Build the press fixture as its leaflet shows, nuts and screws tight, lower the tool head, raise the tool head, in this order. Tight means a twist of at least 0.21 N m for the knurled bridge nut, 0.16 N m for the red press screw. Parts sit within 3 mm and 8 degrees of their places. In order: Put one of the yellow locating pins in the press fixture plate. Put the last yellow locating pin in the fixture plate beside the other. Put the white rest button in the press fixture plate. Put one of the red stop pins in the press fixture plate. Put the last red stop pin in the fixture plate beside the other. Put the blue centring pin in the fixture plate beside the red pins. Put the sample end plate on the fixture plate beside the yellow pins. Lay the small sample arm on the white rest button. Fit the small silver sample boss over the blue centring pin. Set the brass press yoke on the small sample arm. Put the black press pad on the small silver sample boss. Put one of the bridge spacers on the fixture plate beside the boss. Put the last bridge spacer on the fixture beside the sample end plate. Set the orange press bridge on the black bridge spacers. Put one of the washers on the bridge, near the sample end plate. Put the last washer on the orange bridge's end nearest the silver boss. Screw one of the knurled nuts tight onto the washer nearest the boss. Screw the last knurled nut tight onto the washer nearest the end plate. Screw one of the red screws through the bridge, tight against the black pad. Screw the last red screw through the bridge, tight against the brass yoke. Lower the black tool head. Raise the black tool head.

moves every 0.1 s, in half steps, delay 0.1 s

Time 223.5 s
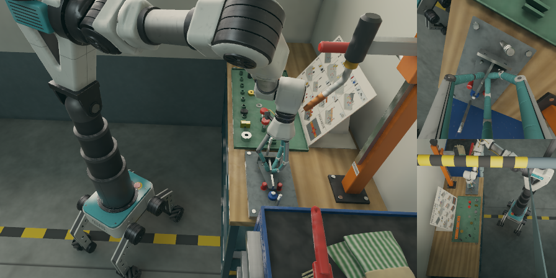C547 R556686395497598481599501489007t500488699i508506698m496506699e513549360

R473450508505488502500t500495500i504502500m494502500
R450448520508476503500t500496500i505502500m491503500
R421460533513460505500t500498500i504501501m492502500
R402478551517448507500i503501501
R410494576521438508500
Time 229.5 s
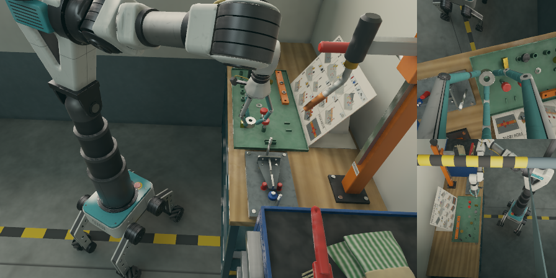C547 R540668435499599511573494568033t500478699i520512699m479512699e510546356

R524490369501546497500
R525510362501548497500
R527520361500550496500
R526522359500550496500
R525524362500550496500e463482478
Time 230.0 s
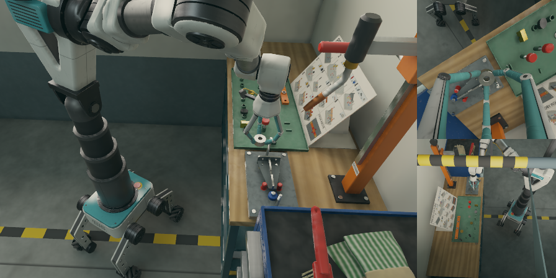C547 R546670408505599511591491540033t500478699i519512699m479512699e497534350

R525524362502550495500
R525524362502550495500
R526522368500548496500
R523522381499544498500
R518524407499534503500
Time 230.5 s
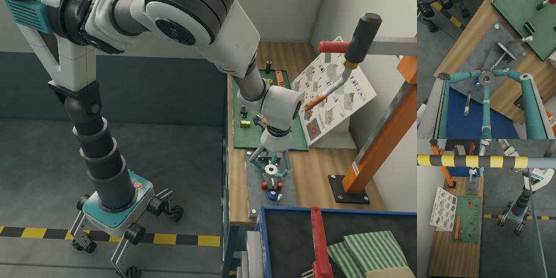C547 R553675380511599510599489506033t500478699i519512699m479512699e491531346

R511526439500522509500
R506524471499512512500
R503518492500504509500
hold
R496502502
